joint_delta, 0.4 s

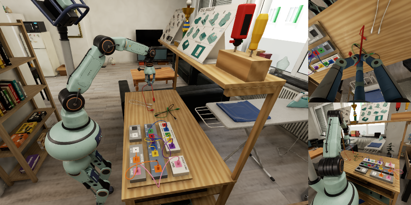R joints -31 31 75 -2 70 -3, 497 292 1113, 0 0 -100, 82 57 0, 0, tips 0 -6 148, 5 3 149, -5 3 149. Torso joints 316. Base. Camera 350 -820 1580, 14 85 -50, 99 -16 0

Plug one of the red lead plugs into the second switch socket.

R494470656497376512511t500514493i480488486m518490488 B500500500
